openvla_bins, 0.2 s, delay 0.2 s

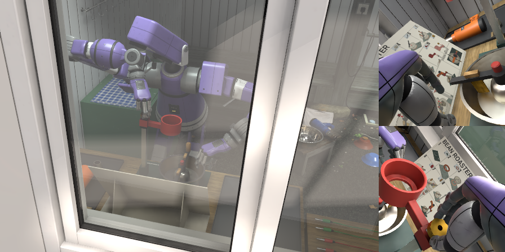R -181 -52 1563, -6 86 51, 34 50 -80, 23, tips 15 27 124, 24 65 126, 7 65 125, -10 43 56. L 58 161 1542, -29 86 43, 91 11 40, 23, tips 15 -20 124, 15 -73 125, 7 -44 74, -10 -40 66. Base. Camera 1087, 5 -86 -51

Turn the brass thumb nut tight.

128 128 128 128 128 128 81 128 125 128 128 131 128 128 131 128 128 128 128 128 128 128 128 128 128 63 128 128 128 128 128 128 128 128 128 128 128 128 128 128 128
